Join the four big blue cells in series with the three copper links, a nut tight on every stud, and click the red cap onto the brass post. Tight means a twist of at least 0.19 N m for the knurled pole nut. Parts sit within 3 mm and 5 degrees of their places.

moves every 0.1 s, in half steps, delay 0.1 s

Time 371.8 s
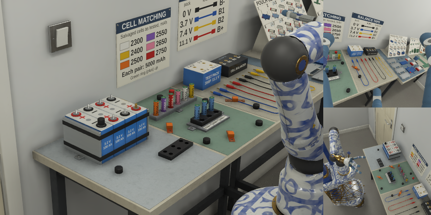C525 R609603630473506596596514526142t500418647i571541647m429541647e565596516

hold
R500496500
R500484500e500484500
R500470500e500466500
R500458500e500456500
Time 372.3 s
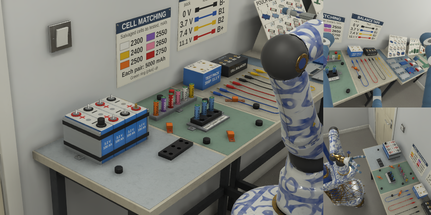C525 R609601630473506596596514526142t500418647i571541647m429541647e565595516

R500448500e500456500
R500448500e500458500
R500452500e500458500
R500458500e500458500
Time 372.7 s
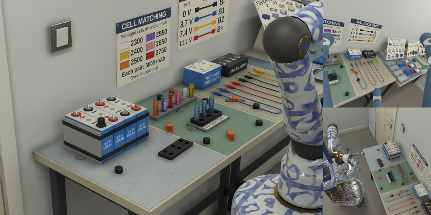C525 R609589630473507596596514526142t500418647i571541647m429541647e565583516

R500460500e500458500
R499458502e500458500
R499458502e502458501
R500462500e500458500
